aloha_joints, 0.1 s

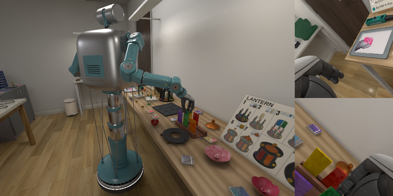R joints -52 7 69 93 72 -46 -34, -45 -628 139, 0 0 -100, 70 -71 0, 0, tips 15 37 124, 20 51 125, 4 51 125. L joints -6 42 4 122 25 -78 33, 396 391 243, 0 0 -100, -96 -27 0, 96, tips 15 12 123, 21 -106 124, 4 -106 125. Torso joints 509. Base. Camera -880 -738 499, 86 40 -31, 42 -91 -3
[-0.098, 0.736, 0.078, 2.122, 0.443, -1.362, 0.572, 1.00, 0.015, 0.012, 0.123, 0.021, -0.106, 0.124, 0.004, -0.106, 0.125, -0.908, 0.120, 1.202, 1.624, 1.252, -0.804, -0.585, 0.00, 0.015, 0.037, 0.124, 0.020, 0.051, 0.125, 0.004, 0.051, 0.125, 0.509, 0.000, 0.000, 0.000]

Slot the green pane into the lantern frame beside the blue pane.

[-0.097, 0.737, 0.077, 2.121, 0.444, -1.363, 0.572, 1.00, 0.015, 0.012, 0.123, 0.021, -0.106, 0.124, 0.004, -0.106, 0.125, -0.961, 0.100, 1.315, 1.797, 1.229, -0.945, -0.457, 0.00, 0.016, 0.052, 0.119, 0.020, 0.043, 0.122, 0.004, 0.045, 0.122, 0.509, 0.000, 0.000, 0.000]
